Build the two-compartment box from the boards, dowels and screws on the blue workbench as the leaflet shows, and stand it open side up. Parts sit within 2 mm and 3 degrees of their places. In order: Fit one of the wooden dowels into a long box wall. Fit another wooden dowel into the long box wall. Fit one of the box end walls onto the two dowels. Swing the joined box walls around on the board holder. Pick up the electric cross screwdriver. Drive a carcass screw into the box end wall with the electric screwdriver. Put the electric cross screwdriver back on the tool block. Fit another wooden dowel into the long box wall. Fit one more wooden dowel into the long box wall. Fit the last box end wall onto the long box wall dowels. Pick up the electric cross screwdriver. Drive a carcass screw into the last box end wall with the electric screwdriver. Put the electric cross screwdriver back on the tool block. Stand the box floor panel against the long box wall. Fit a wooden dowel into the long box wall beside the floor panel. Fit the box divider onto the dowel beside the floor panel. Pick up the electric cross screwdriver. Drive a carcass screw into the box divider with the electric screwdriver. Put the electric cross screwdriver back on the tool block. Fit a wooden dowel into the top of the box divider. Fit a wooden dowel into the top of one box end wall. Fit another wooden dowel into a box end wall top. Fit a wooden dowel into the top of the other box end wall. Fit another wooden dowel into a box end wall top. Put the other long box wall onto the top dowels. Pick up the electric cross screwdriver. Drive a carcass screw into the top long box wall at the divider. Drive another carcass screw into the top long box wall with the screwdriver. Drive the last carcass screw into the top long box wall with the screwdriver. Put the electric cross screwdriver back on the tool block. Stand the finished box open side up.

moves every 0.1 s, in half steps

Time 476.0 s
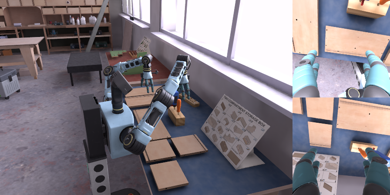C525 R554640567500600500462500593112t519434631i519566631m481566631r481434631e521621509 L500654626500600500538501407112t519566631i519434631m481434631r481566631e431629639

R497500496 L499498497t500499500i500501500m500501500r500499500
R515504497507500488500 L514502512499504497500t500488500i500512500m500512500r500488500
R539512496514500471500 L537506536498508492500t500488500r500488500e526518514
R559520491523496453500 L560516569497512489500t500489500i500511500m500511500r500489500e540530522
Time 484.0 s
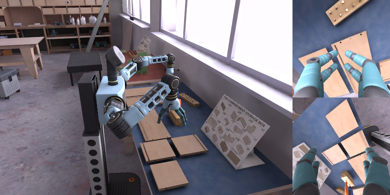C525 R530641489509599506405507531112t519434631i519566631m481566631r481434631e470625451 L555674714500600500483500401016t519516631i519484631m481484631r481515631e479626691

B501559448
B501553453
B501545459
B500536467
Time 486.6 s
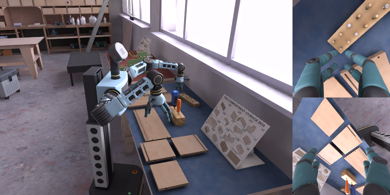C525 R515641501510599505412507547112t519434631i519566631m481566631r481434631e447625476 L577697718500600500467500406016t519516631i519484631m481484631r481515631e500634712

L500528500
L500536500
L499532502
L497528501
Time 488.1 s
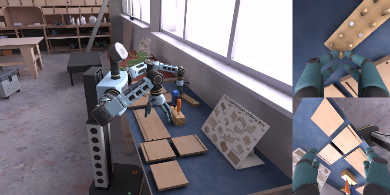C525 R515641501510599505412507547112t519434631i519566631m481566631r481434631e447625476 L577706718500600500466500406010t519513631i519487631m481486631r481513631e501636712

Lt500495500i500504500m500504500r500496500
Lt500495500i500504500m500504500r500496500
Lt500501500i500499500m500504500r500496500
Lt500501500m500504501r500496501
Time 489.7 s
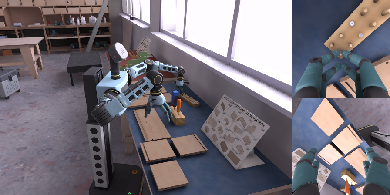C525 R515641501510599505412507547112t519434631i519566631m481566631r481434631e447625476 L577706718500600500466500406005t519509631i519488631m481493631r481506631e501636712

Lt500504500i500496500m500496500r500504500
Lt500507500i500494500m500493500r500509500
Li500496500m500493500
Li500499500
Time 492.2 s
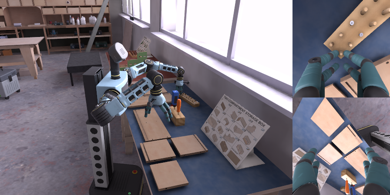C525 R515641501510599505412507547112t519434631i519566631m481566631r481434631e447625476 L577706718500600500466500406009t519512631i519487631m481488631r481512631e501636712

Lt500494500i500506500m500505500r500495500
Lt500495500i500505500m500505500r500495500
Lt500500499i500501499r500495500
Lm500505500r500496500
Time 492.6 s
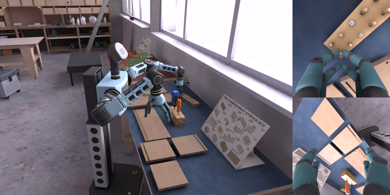C525 R515641501510599505412507547112t519434631i519566631m481566631r481434631e447625476 L577706718500600500466500406006t519510631i519489632m481492631r481507631e501636712

Lt500494498i500507497m500503498r500496498
Lt500492498i500509497m500505497r500495497
Lm500505497
Li500509497
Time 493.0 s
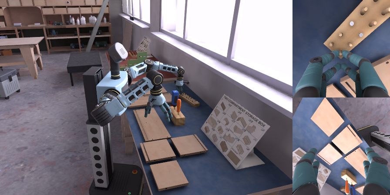C525 R515641501510599505412507547112t519434631i519566631m481566631r481434631e447625476 L577706718500600500466500406004t519508631i519489632m481493630r481506630e501636712

hold
hold
Lt500497499i500506498m500503499r500497499
Lt500499500i500501500m500501500r500499500
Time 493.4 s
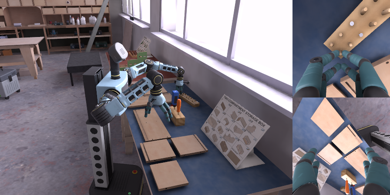C525 R515641501510599505412507547112t519434631i519566631m481566631r481434631e447625476 L577706718500600500466500406004t519509632i519489632m481493630r481506631e501636712

Lt500501500i500498500m500498500r500502500
Lt500503500i500496500m500496500r500504500
Lt500507500i500493500m500493500r500507500
Lt500507499i500493499m500493500r500507500
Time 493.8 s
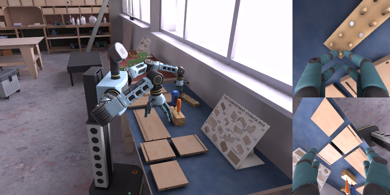C525 R515641501510599505412507547112t519434631i519566631m481566631r481434631e447625476 L577706718500600500466500406011t519512632i519486632m481490631r481510631e501636712

Lt500504499r500506500
Li500498499
Li500502500
Li500503500
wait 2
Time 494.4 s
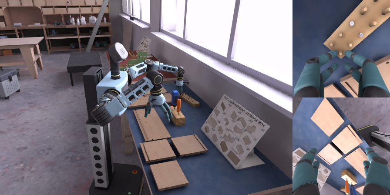C525 R515641501510599505412507547112t519434631i519566631m481566631r481434631e447625476 L577706718500600500466500406017t519516631i519484631m481485631r481516631e501636712

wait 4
L496498500
L495498502
hold
hold
L497498501
hold
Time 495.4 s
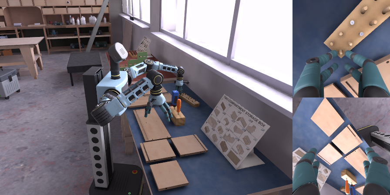C525 R515641501510599505412507547112t519434631i519566631m481566631r481434631e447625476 L576706718500600500466500406017t519516631i519484631m481485631r481516631e501636712

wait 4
Lt500496500i500504500m500504500r500496500
hold
Lt500496500i500504500r500496500
Lt500496500i500504500m500504500r500496500
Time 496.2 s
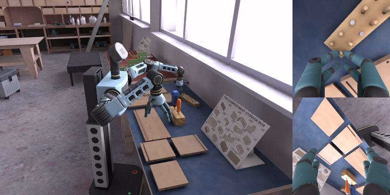C525 R515641501510599505412507547112t519434631i519566631m481566631r481434631e447625476 L576706718500600500466500406009t519512631i519487631m481488631r481512631e501636712

Lt500496500i500504500m500504500r500496500
Lt500496500i500504500m500504500r500496500
Lt500501500i500499500m500504500r500496500
Lm500504501r500496501
Lt500498500i500503499m500501500r500499500
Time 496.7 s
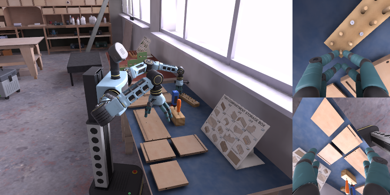C525 R515641501510599505412507547112t519434631i519566631m481566631r481434631e447625476 L576706718500600500466500406007t519511631i519488631m481493631r481507631e501636712

Lt500494498i500508497m500504497r500495497
Li500509497m500505497
Li500507498m500504498
hold
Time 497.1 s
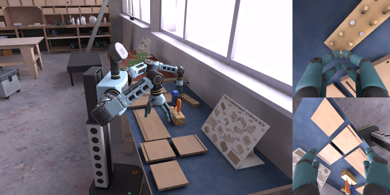C525 R515641501510599505412507547112t519434631i519566631m481566631r481434631e447625476 L576706718500600500466500406003t519509631i519490631m481494630r481506630e501636712

hold
L498486499i500508497m500504498
L498472499
L498456499
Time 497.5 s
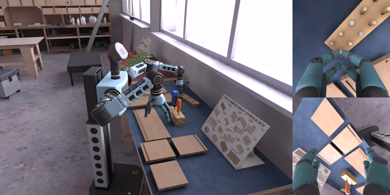C525 R515641501510599505412507547112t519434631i519566631m481566631r481434631e447625476 L576705718500600500466500406003t519509631i519490631m481494630r481506630e500636712

L497444496500502500500m500505498r500495498
L494424478495506502500
L486406454487512502500
L475398420479520505500
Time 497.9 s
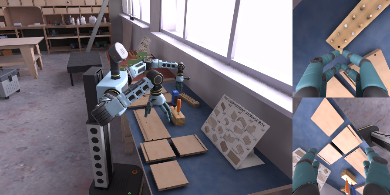C525 R515641501510599505412507547112t519434631i519566631m481566631r481434631e447625476 L576695716500600498464499407003t519509631i519490631m481494630r481506630e499633713

L464400394471528507500
L452404378467536510500
L444406374467540510500e489476503
L435408373471544512500
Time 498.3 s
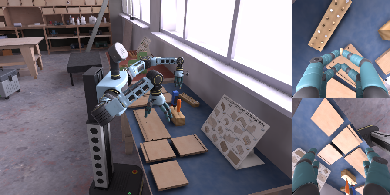C525 R515641501510599505412506547112t519434631i519566631m481566631r481434631e447625476 L570679700496599484451484414003t519509631i519490631m481494630r481506630e496630715

L426410376474548511500
L419414376476554510500
L416418374477558508500
L415424372481562506500
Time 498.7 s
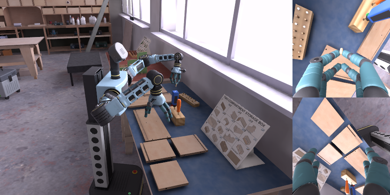C525 R515641501510599505412506547112t519434631i519566631m481566631r481434631e447625476 L557663677484595473428470437003t519509631i519490631m481494630r481506630e494627715

L415432367485566503500e516470479
L419444360488568500500e526464469
L423456353492570498500e535460457
L428470347494570494500e542460448
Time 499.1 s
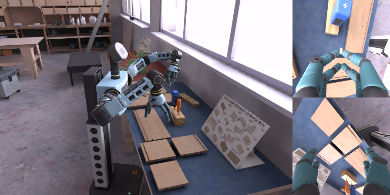C525 R515641501510599505412506547112t519434631i519566631m481566631r481434631e447625476 L544653655474593476411467469003t519509631i519490631m481494630r481506630e497621711

L431484342496570491500e552462435
L434498341497566489500e555462425
L432510340497562489500e556466414
L428520344498556492500e554468404
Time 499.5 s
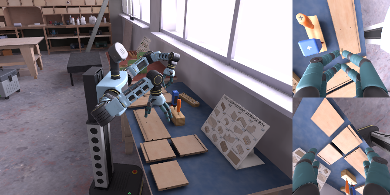C525 R515641500510599505412507547112t519434631i519566631m481566631r481434631e447625476 L533652629472595486404473505003t519509631i519490631m481494630r481506630e506615699

L420530350502550496500e553472394
L415546358510542499500e551476382
L413562366516532500500e547482368
L426586376519524494500e540490360
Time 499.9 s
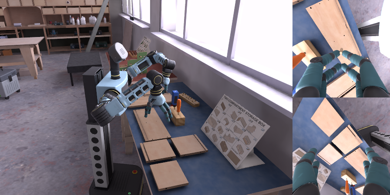C525 R515641500510599505412507547112t519434631i519566631m481566631r481434631e447625476 L521658606472596498408473528003t519509631i519490631m481494630r481506630e514610680

L446606382518518487500e532502358
L466618386511514479500e524514360
L476622385504516475500e515524367
L476618385494518474500e507530374
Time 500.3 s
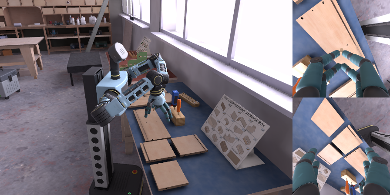C525 R515642500510599505412507547112t519434631i519566631m481566631r481434631e447625476 L515674589479597510409477533003t519509631i519490631m481494630r481506630e518611657

L472614384489520474500e498532383
L468598391483520477500e492532398
L464582403482520479500
L469562424484516484500
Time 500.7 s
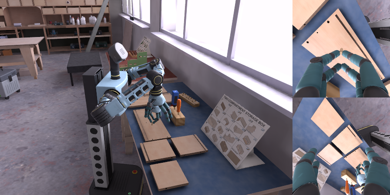C525 R515642500510599505412506547112t519434631i519566631m481566631r481434631e447625476 L510693569494600506411492545003t519509631i519490631m481494630r481506630e518616639

L473544444486514488500
L483526468
L491512484
hold
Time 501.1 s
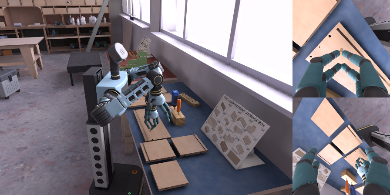C525 R515642500510599505412507547112t519434631i519566631m481566631r481434631e447625476 L507699562499600501414499551003t519509631i519490631m481494630r481506630e516618633

hold
hold
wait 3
L499500506
hold
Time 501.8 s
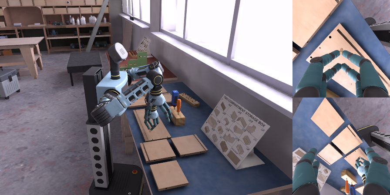C525 R515642500510599505412506547112t519434631i519566631m481566631r481434631e447625476 L507699561500600500414500551003t519509631i519490631m481494630r481506630e516618633

Lt500496499i500509496
hold
hold
B502496500
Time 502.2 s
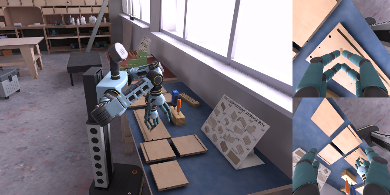C525 R515642500510599505412506547112t519434631i519566631m481566631r481434631e447625476 L507699561500600500414500551003t519510631i519490631m481494630r481506630e516618633

B506486499
B511476497
B513471497
B511477497
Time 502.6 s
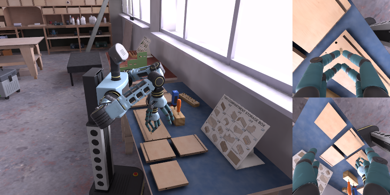C525 R517641491510599505412507547112t519434631i519566631m481566631r481434631e449625467 L510699552500600500414500552003t519510631i519490631m481494630r481506630e519619624

hold
hold
hold
hold
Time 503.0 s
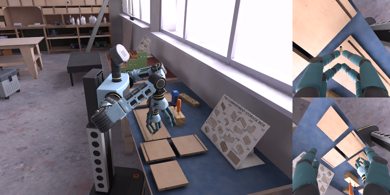C525 R517641488510599505412506547112t519434631i519566631m481566631r481434631e449624464 L510699549500600500414500552003t519510631i519490631m481494630r481506630e520618622

hold
hold
L499500497
Li500507497
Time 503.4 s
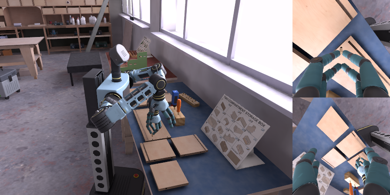C525 R517642487510599505412506548112t519434631i519566631m481566631r481434631e449625464 L510699549499600501414499552003t519510631i519491631m481494630r481506630e520619621

hold
hold
hold
L499512502
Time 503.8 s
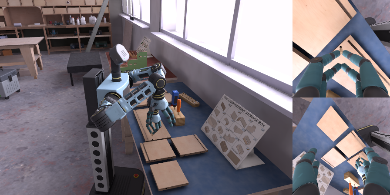C525 R517641488510599505412507547112t519434631i519566631m481566631r481434631e449625464 L510699549500600500414500552003t519510631i519490631m481494630r481506630e520618621

L502524505
L502528508
L501526507498498499500
L500516504
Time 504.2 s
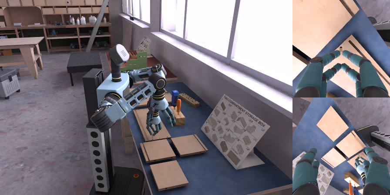C525 R517641488510599505412506547112t519434631i519566631m481566631r481434631e449625464 L511703550500600500414500552003t519510631i519490631m481494630r481506630e521620621

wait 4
R498498504
hold
hold
L498504504499500502500t500494498i500508497m500506498r500494498
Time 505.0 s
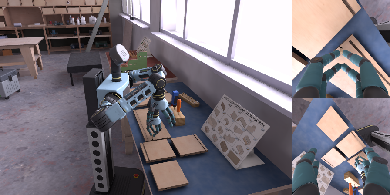C525 R517641488510599505412506547112t519434631i519566631m481566631r481434631e449625464 L511704550500600500414500551003t519510631i519490631m481494630r481506630e521621621

L500508504498500504500
L500512504t500494497
L500510504498500504500i500509496m500506497
L498510504
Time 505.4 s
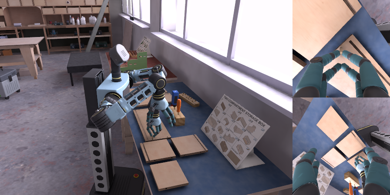C525 R517641488510599505412506547112t519434631i519566631m481566631r481434631e449625465 L511706550498600499414499551003t519509631i519490631m481494630r481506630e522622622

L498508504
hold
hold
hold
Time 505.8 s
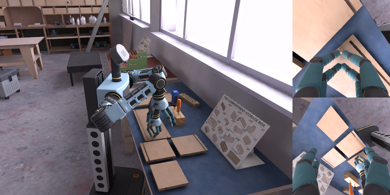C525 R517641488510599505412506547112t519434631i519566631m481566631r481434631e449625464 L511707550497600499414498551002t519509631i519490631m481494630r481506631e522622622

Lt500496499i500508497m500505498r500495498
Lt500497499i500506498m500503499r500497498
L497500501
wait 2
Lt500498499i500505498m500502499r500497499
Lt500499500i500502500m500501500r500499500
Lt500501500i500499500m500499500r500501500
Lt500503500i500497500m500497500r500503500
